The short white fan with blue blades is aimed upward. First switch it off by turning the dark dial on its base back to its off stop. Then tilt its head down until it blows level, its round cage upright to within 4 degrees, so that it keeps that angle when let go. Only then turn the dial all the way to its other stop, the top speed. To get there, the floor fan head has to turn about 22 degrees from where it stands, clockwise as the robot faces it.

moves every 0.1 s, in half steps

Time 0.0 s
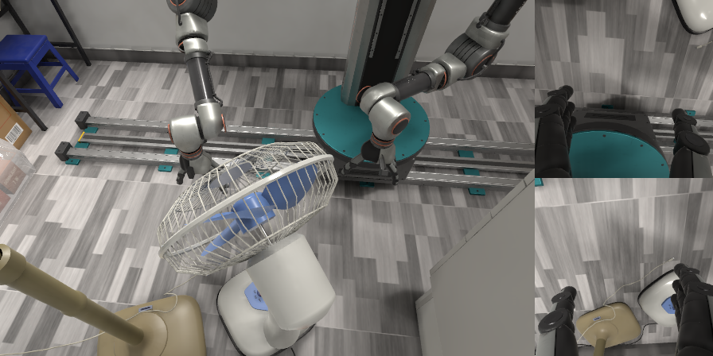C554 R442712400500600500599500488126t500425645i523574647m500574647r477574647e448605471 L571705400500600500401500512126t500576645i523426647m500426647r477426647e636643454

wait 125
R502500500 L502500500 B500499500
R504500500 L504500500 B500498500
R508500500 L506500500 B500497500
R510500499 L510500499 B500496500
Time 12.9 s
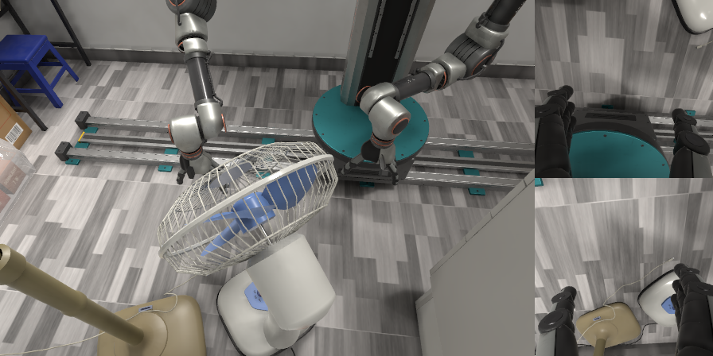C554 R442712400500600500599500488126t500425645i523574647m500574647r477574647e447605471 L571705400500600500401500512126t500576645i523426647m500426647r477426647e635643454

R510500499 L512500499 B500494500
R512500497 L514500497 B500493500
R516502497 L516500497 B500492500
R520500497 L518500497 B500491500
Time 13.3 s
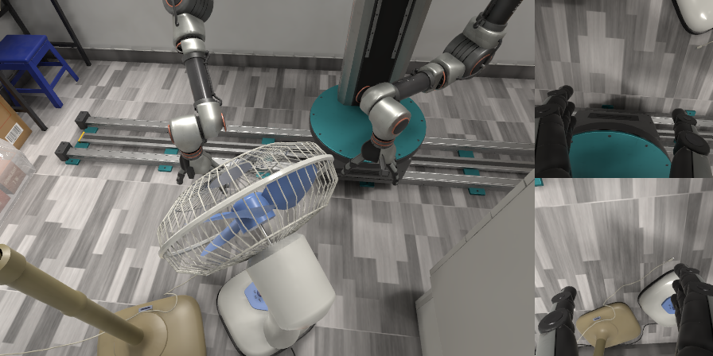C554 R442712400500600500599500488126t500425645i523574647m500574647r477574647e445606471 L571705400500600500401500512126t500576645i523426647m500426647r477426647e635643455

R520500499 L520500499 B500490500
R520500499 L522502499 B500489500
R524500497 L524502497 B500488500
R526500497 L526500497 B500487500
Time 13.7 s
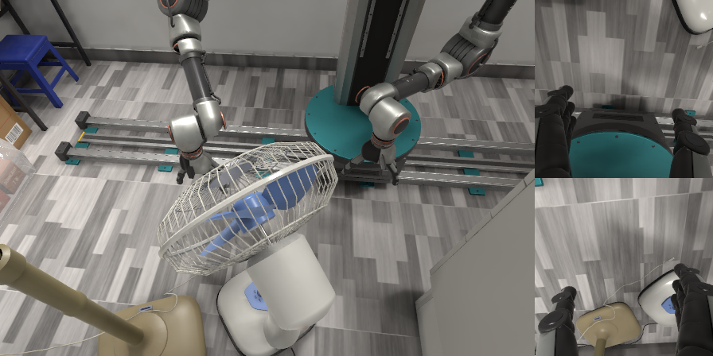C554 R442712400500600500599500488126t500425645i523574647m500574647r477574647e441607472 L571705400500600500401500512126t500576645i523426647m500426647r477426647e633644457

R528502497 L526500499 B500487500
R530502496 L528500497e526502501 B500486500
R530500496 L530500496 B500485500
R530500496 L530500496 B500484500
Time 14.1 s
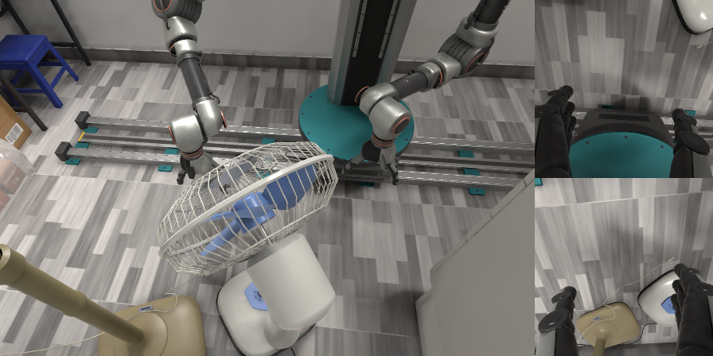C554 R442712400500600500599500488126t500425645i523574647m500574647r477574647e436609473 L571705400500600500401500512126t500576645i523426647m500426647r477426647e632644458

R532500498 L532500496 B500484500
R532500496 L532500496 B500484501
R532500496 L534500496 B500484501
R534500496 L532500496 B500483500
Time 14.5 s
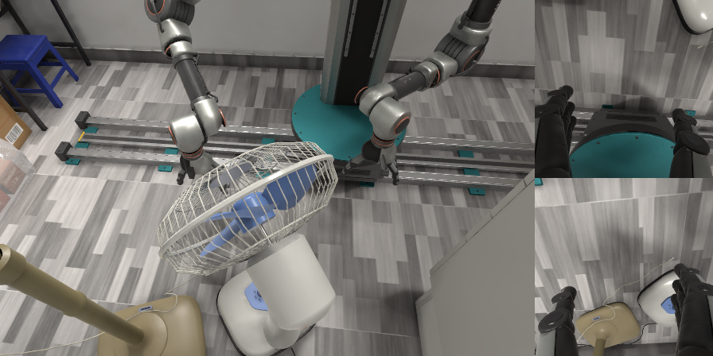C554 R442712400500600500599500488126t500425645i523574647m500574647r477574647e431611473 L571705401500600500401500512126t500576645i523426647m500426647r477426647e630644461

R532500496 L532500496 B500483500
R532500496 L534500496e528500501 B500483500
R534500496 L534500496e530500500 B500484500
R534500496 L534502496e526498503 B500484500
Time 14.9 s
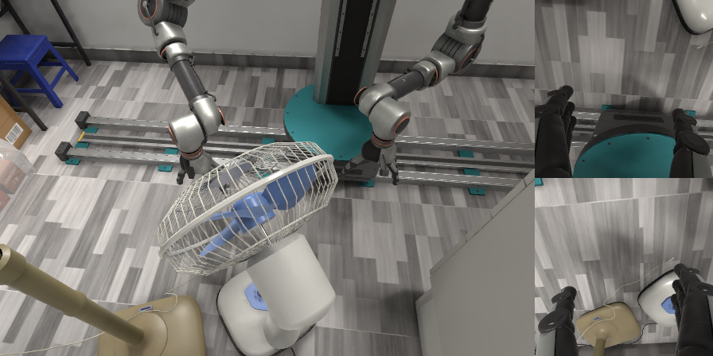C554 R442712400500600500599500488126t500425645i523574647m500574647r477574647e425613473 L571705400500600500401500512126t500576645i523426647m500426647r477426647e629644462

R532500496 L532500496e524498503 B500484500
R532500496 L532500496 B500484500
R530500496 L530500496 B500484500
R530500496 L530500496 B500485500
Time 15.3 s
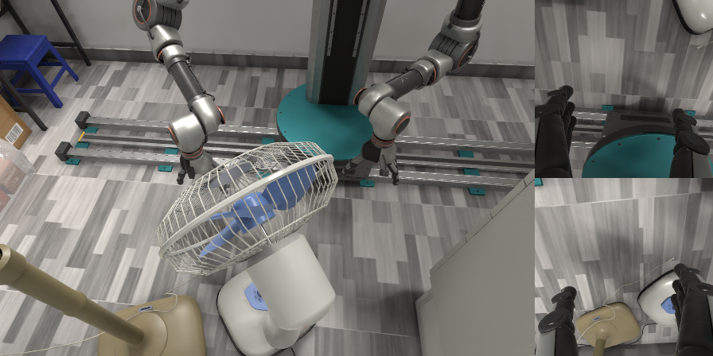C554 R442712400500600500599500488126t500425645i523574647m500574647r477574647e421616474 L571705400500600500401500512126t500576645i523426647m500426647r477426647e627644464

R528500497 L528500499 B500486500
R528500497 L526500497 B500486500
R526500499 L526500497 B500487500
R524502499 L524500499 B500488500
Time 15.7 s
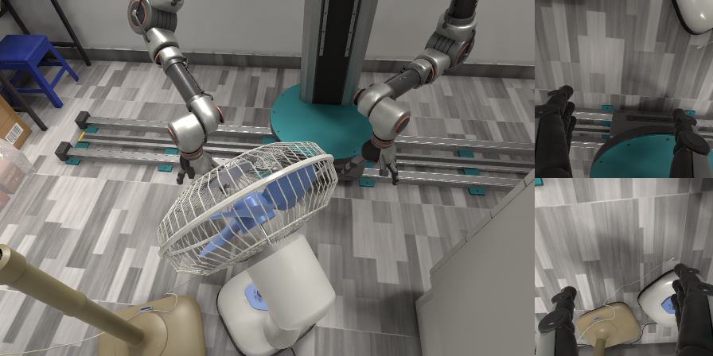C554 R442712400500600500599500488126t500425645i523574647m500574647r477574647e417618473 L571705400500600500401500512126t500576645i523426647m500426647r477426647e625643465

R522500497 L522500499 B500489500
R520500497 L520500497 B500490500
R518500499 L518500497 B500491500
R516500499 L516500499e516498497 B500492500
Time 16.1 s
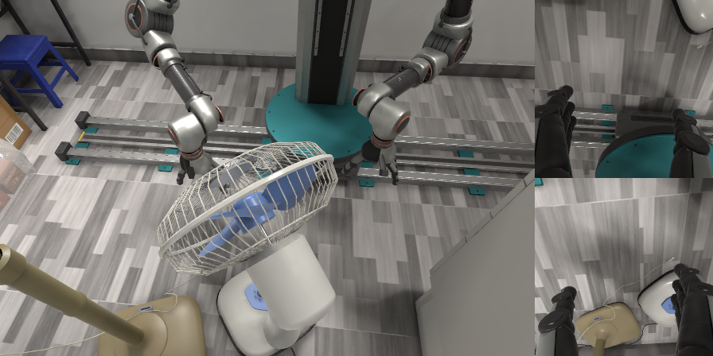C554 R442712400500600500599500488126t500425645i523574647m500574647r477574647e414620473 L571705401500600500401500512126t500576645i523426647m500426647r477426647e623643467

R514500497 L514500499 B500493500
R512500497 L512500497 B500494500
R508500500 L508500500 B500495500
R506500502 L506500500 B500496500
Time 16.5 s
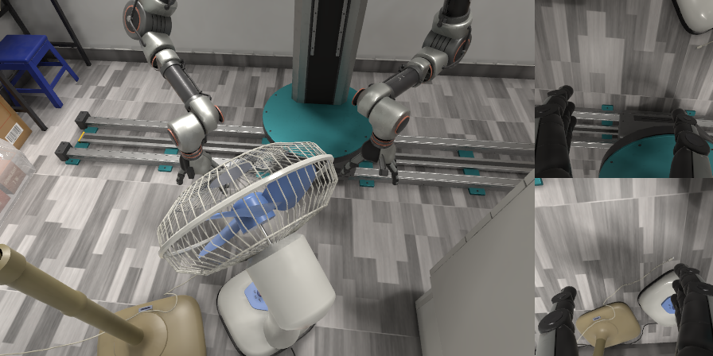C554 R442712400500600500599500488126t500425645i523574647m500574647r477574647e413621473 L571705401500600500401500512126t500576645i523426647m500426647r477426647e623642467

R504500502
R502500500
hold
hold
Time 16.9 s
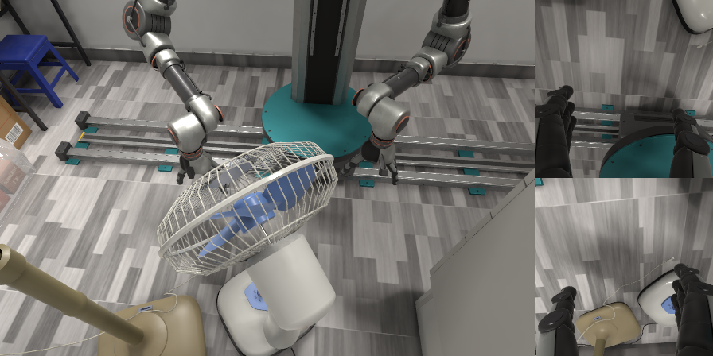C554 R442712400500600500599500488126t500425645i523574647m500574647r477574647e412621473 L571705401500600500401500512126t500576645i523426647m500426647r477426647e623642467

L500500500
hold
hold
hold
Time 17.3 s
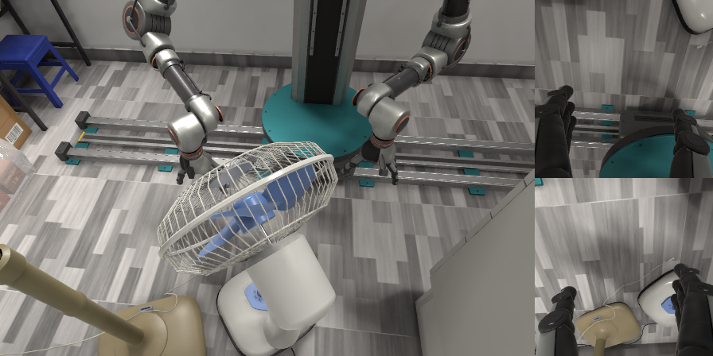C554 R442712400500600500599500488126t500425645i523574647m500574647r477574647e412621473 L571705401500600500401500512126t500576645i523426647m500426647r477426647e623642467

hold
hold
hold
hold
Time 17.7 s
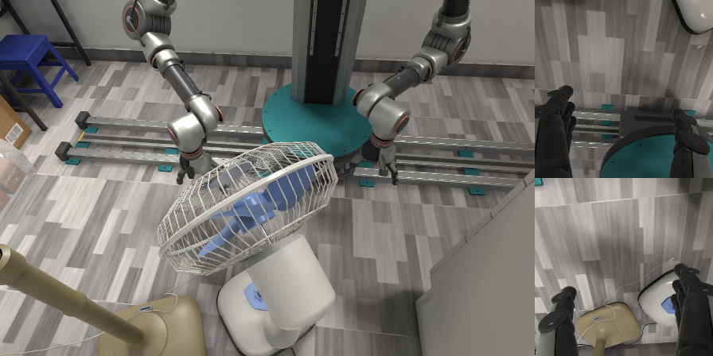C554 R442712400500600500599500488126t500425645i523574647m500574647r477574647e412621473 L571705401500600500401500512126t500576645i523426647m500426647r477426647e623642467

hold
hold
hold
hold
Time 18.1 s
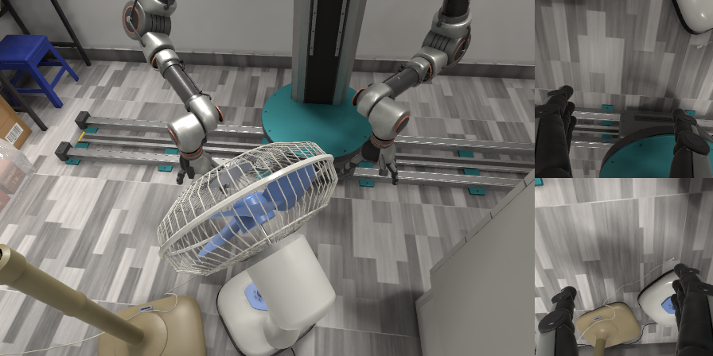C554 R442712400500600500599500488126t500425645i523574647m500574647r477574647e412621473 L571705401500600500401500512126t500576645i523426647m500426647r477426647e623642467

hold
hold
hold
hold
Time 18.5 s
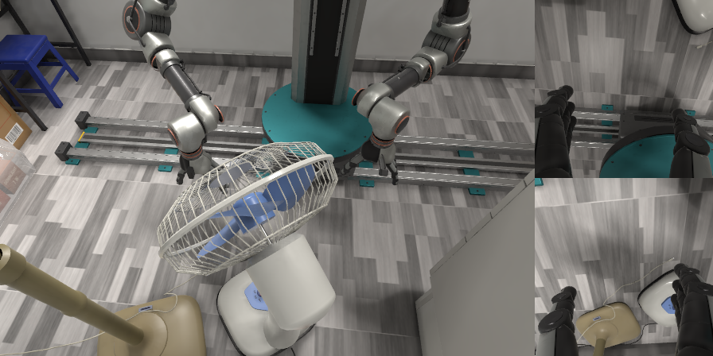C554 R442712400500600500599500488126t500425645i523574647m500574647r477574647e412621473 L571705401500600500401500512126t500576645i523426647m500426647r477426647e623642467

hold
hold
hold
hold
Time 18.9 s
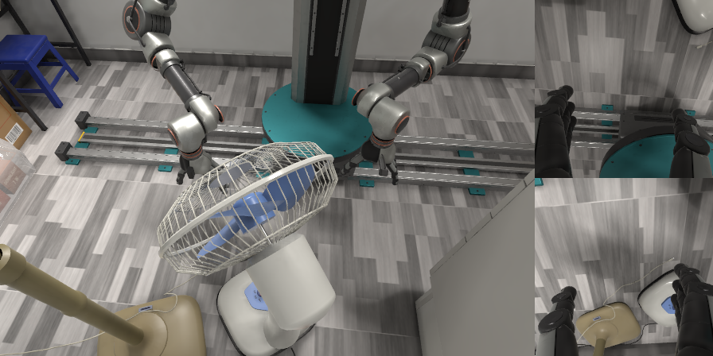C554 R442712400500600500599500488126t500425645i523574647m500574647r477574647e412621473 L571705401500600500401500512126t500576645i523426647m500426647r477426647e623642467

hold
hold
hold
hold
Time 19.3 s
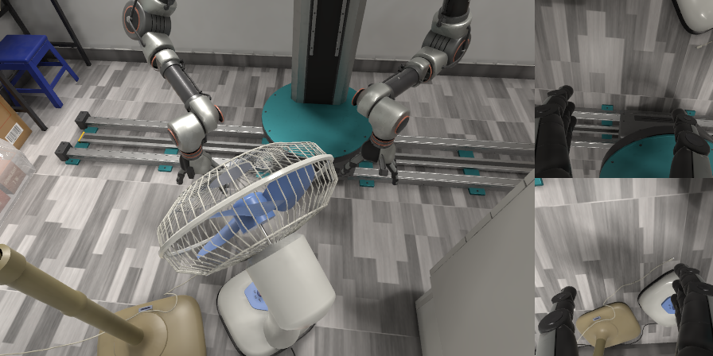C554 R442712400500600500599500488126t500425645i523574647m500574647r477574647e412621473 L571705401500600500401500512126t500576645i523426647m500426647r477426647e623642467

hold
hold
R513520479500486500500t500502500i500498500m500498500r500498500 L487460483494506504500t500497500i500503500m500503500r500503500
R526538459500472500500t500508500i500492500m500492500r500492500 L474418465488512509500t500495500i500505500m500505500r500505500
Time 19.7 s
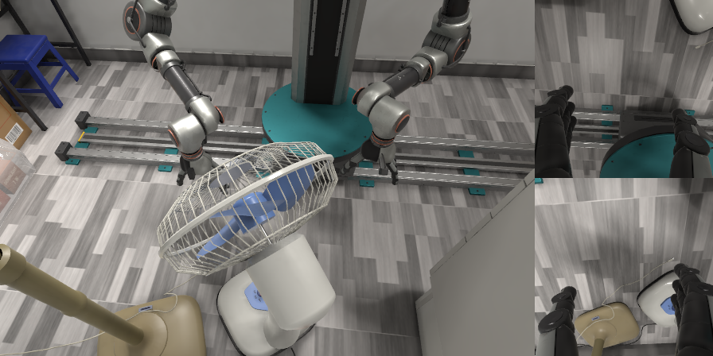C554 R443714398500600500600500492126t500425645i523573647m500573647r477573647e414622471 L569701399499600498401499514126t500575645i523427647m500427647r477427647e623642466

R529544450500468500500t500512500i500488500m500488500r500488500 L472406459487514513500t500495500i500505500m500505500r500505500e503500474
R529544450500468500500t500511500i500489500m500489500r500489500 L470406459487514515500t500496500i500505500m500505500r500505500e502500468
R530544452498468500500t500509499i500490499m500490499r500490499 L470406459487512515500t500496500i500505500m500505500r500505500e496500466
R530544452498468500500t500507499i500489499m500489499r500489499 L470408459487512515500i500504500m500504500r500504500e492500464
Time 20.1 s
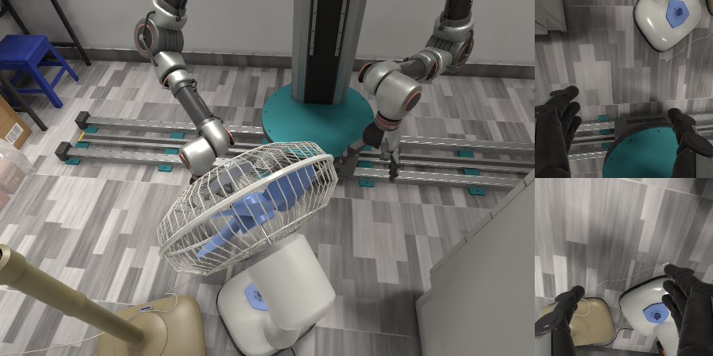C554 R449724388500600500599500517104t500437645i523559647m500559647r477559647e423627459 L562681390488599488403491524118t500569645i523434647m500434647r477434647e623642460

R528544453500468500500t500506500i500489500m500489500r500489500 L470406457485512515500t500497500i500504500m500504500r500504500e490500460
R528542455500468500500t500506500i500488500m500488500r500488500 L470406457485512515500t500497500i500504500m500504500r500504500e488500459
R524534463498474500500t500507500i500487500m500487500r500487500 L470408459483512517500t500497500i500504500m500504500r500504500e486498457
R519526471498480500500t500508500i500488500m500488500r500488500 L472408459483512517500t500497500i500504500m500504500r500504500e486498455
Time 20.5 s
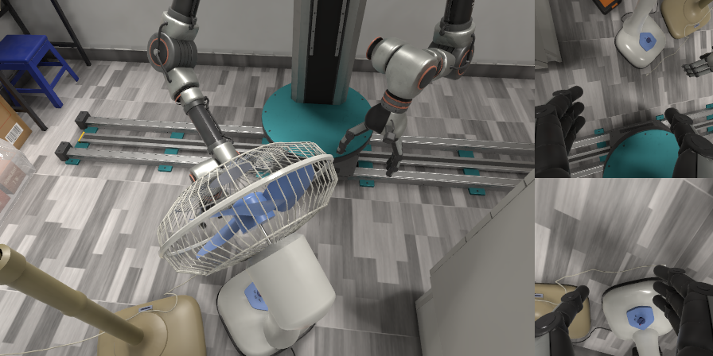C554 R455733378500600500592499539084t500444645i523545647m500545647r477545647e433629447 L555660381475594478408484534109t500566645i523439647m500439647r477439647e620642451

R509514484t500509500i500490500m500490500r500490500 L472406459483512515500t500497500i500504500m500504500r500504500e483496451
R504504494500496502500t500510500i500495500m500495500r500495500 L472406459483512515500t500496500i500504500m500504500r500504500e481492449
Rt500511500i500496500m500496500r500496500 L472406461481510515500i500504500m500504500r500504500e481490447
R500500500498500500500t500511500 L472406461481510513500t500496500i500504500m500504500r500504500
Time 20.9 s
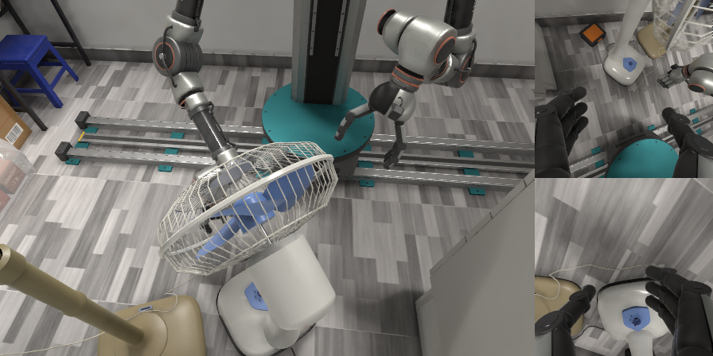C554 R456735376500600501590500544065t500454645i523537647m500537647r477537647e437629444 L549639372463587468413479545101t500562646i523443647m500443647r477443647e616641440

Rt500505500i500499500m500499500r500499500 L472406461481512511500t500496500i500504500m500504500r500504500
Rt500506499i500495499m500495499r500495499 L472406459481512511500i500504500m500504500r500504500
Rt500501499i500499500m500499500r500499500 L472408459479512511500t500496499i500504500m500504500r500504500
Rt500504499i500498500m500498500r500498500 L472408457478512509500t500496499i500505500m500505500r500505500e479472435
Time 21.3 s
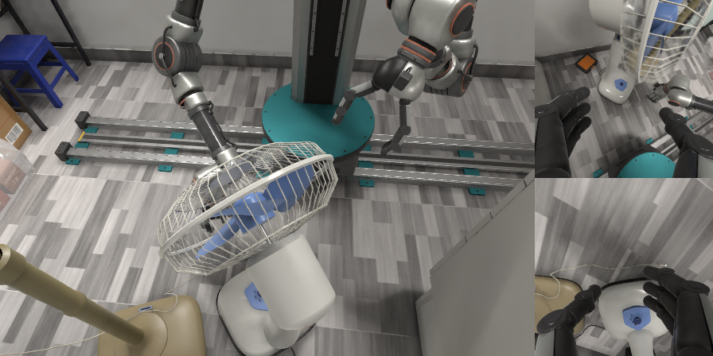C554 R456735376500600500590500544055t500461645i523533646m500533646r477533646e436629444 L542618363453578460419480556092t500558645i523448647m500448647r477448647e609637426

Rt500503500i500502500m500502500r500502500 L468408456480512507500t500496500i500505500m500505500r500505500e476466429
Ri500501500m500501500r500501500 L466412456480510507500t500496500i500505500m500505500r500505500e472464431
L463414452482510507500t500496500i500505500m500505500r500505500e471460433
L459418448482510505500t500495500i500505500m500505500r500505500e469454434
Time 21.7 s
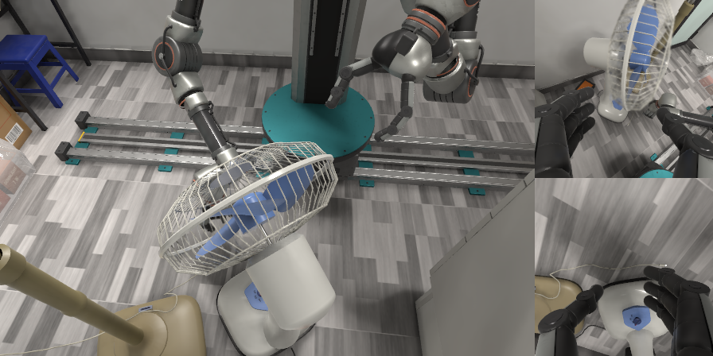C554 R456735376500600500590500544054t500463645i523534646m500534646r477534646e436629444 L535598353445569453425485565082t500554645i523453647m500453647r477453647e603628410

L453424444484510503500t500495500i500505500m500505500r500505500
L449428443484510503500t500495500i500505500m500505500r500505500
L445436437486508503500t500495500i500505500m500505500r500505500
L438446433486508503500t500495500i500505500m500505500r500505500
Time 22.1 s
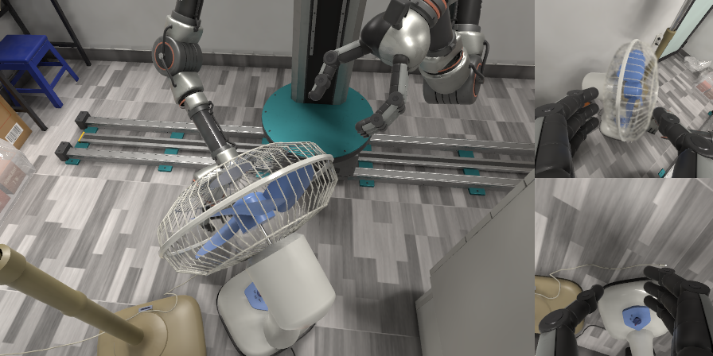C554 R456735376500600500590500544053t500464645i523534646m500534646r477534646e436629444 L523582340441563450431491571072t500549645i523459647m500459647r477459647e595617397

L432458431486508503500t500496500i500505500m500505500r500505500
L428468430488508503500t500496500i500505500m500505500r500505500
L424480430488508503500t500495500i500505500m500505500r500505500
L424490430488506505500t500495500i500505500m500505500r500505500
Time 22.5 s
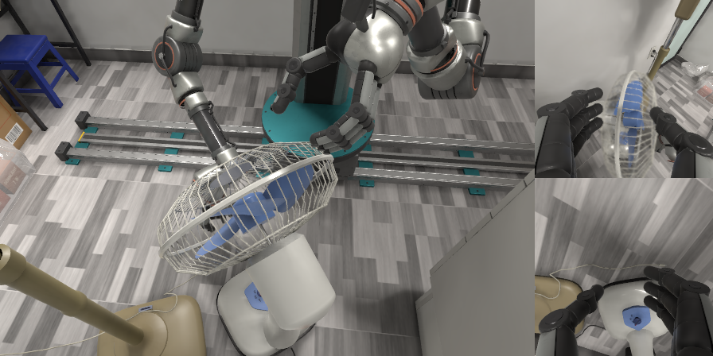C554 R456735376500600500590500544053t500464645i523534646m500534646r477534646e436629444 L507574325437558449436496577062t500544645i523464647m500464647r477464647e586606389

L431498437488504505500t500495500i500505500m500505500r500505500e471470485
L441504447490504505500t500495500i500505500m500505500r500505500
L466506470492502502500t500495500i500505500m500505500r500505500
L488504491496500502500t500495500i500505500m500505500r500505500
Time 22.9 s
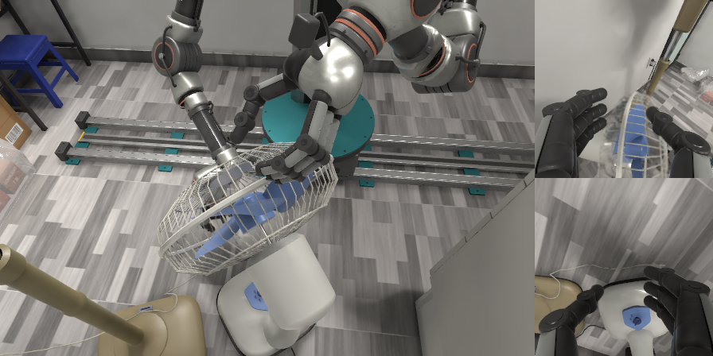C554 R456735376500600500590500544053t500464645i523534646m500534646r477534646e436629444 L495574314434554448438500579051t500539645i523470647m500470647r477470647e580600386

Lt500495500i500505500m500505500r500505500
L502502500t500495500i500505500m500505500r500505500
Lt500495500i500505500m500505500r500505500
Lt500495500i500505500m500505500r500505500
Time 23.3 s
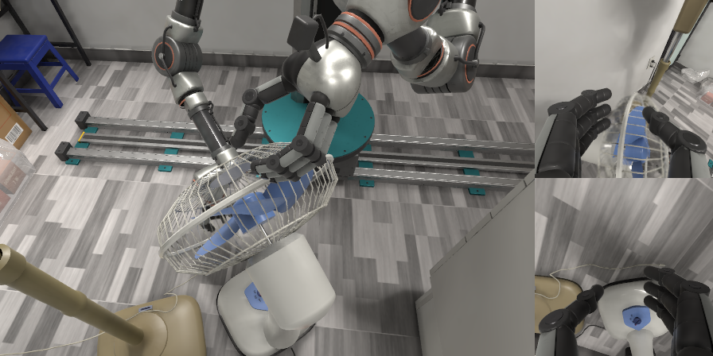C554 R456735376500600500590500544053t500464645i523534646m500534646r477534646e436629444 L495574314433553448438500579040t500534645i523476647m500476647r477476647e580600387

Lt500495500i500505500m500505500r500505500
Lt500495500i500505500m500505500r500505500
L500500500t500494500i500505500m500505500r500505500
Lt500494500i500505500m500505500r500505500
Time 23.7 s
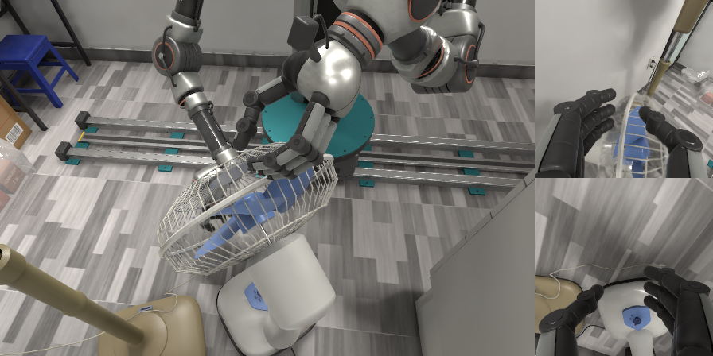C554 R456735376500600500590500544053t500464645i523534646m500534646r477534646e436629444 L495574314433553448438500579029t500529645i523481647m500481647r477481647e580600387

Lt500494500i500505500m500505500r500505500
Re494506502 Lt500494500i500506500m500506500r500506500e500502496
R500498500 Lt500494500i500506500m500506500r500506500
Re488510505 Lt500494500i500506500m500506500r500506500e498504494
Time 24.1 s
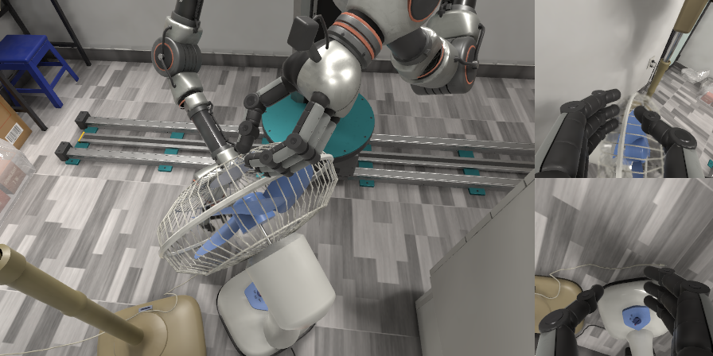C554 R456735376500600500590500544053t500464645i523534646m500534646r477534646e435630445 L495574314433553448438500579017t500522645i523488647m500488647r477488647e580601386

Re488514505 L500498500t500494500i500506500m500506500r500506500e496506494
Re486516505 Lt500494500i500506500m500506500r500506500e496508492
Re486516505 Lt500494500i500505500m500505500r500505500e496506492
Re484518505 L500498500t500494500e496508492
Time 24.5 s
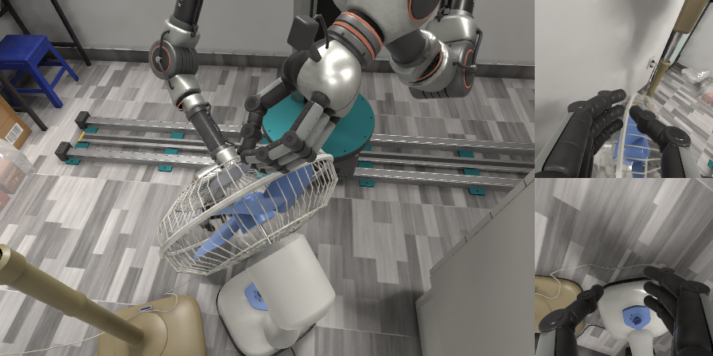C554 R456734376500600500590500544053t500464645i523534646m500534646r477534646e432633446 L495574314433553448438500579004t500516645i523494647m500494647r477494647e580602385

Re484520505 Lt500494500e495508490
Re482522505 Lt500494500e495510490
Re482524505 Lt500494500e493510490
Re482524505 Lt500497499i500502499m500502499r500502499e493510490
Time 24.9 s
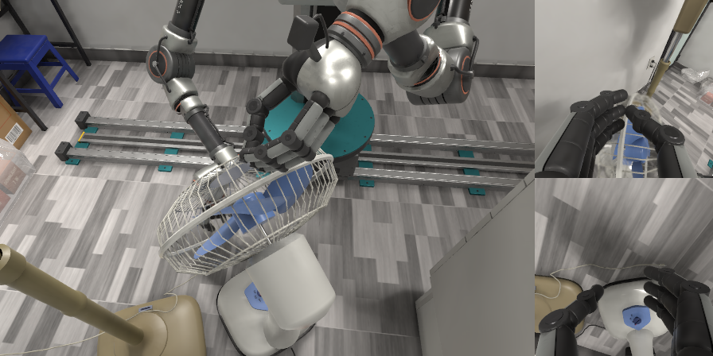C554 R456734376500600500590500544053t500464645i523534646m500534646r477534646e428638447 L495574314433553448438500579000t500510646i523496647m500495647r477496647e578604383

Re482526505 Lt500492496i500504498m500505498r500504498e493510490
Re480528503 Lt500497498i500502499m500503498r500502499e491512490
Re480528503 Le491510488
Re482528503 Lt500498499e493510488
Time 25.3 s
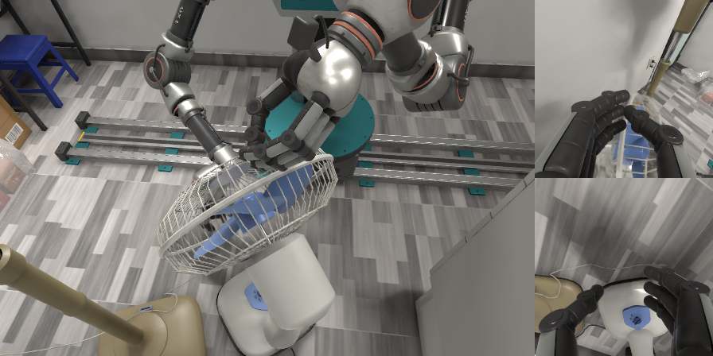C554 R456734376500600499590500544053t500464645i523534646m500534646r477534646e424644448 L495574314433553448438500579000t500508645i523498646m500494647r477498646e577607381

Re482528503 Le493510490
Re484530503 Le493510490
Re484530501 Le493508490
Re484530501 Le491508490
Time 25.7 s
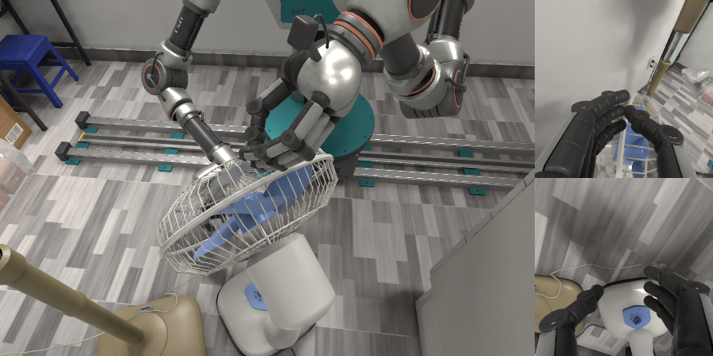C554 R456734376500600499590500544053t500464645i523534646m500534646r477534646e420651449 L495574314433553448438500579000t500509645i523498646m500494647r477498646e575609378

Re484530501 Le492508492
R500500502e486530501 Le494508492
Re486528499 Le494508492
Re486528497 Le494506494
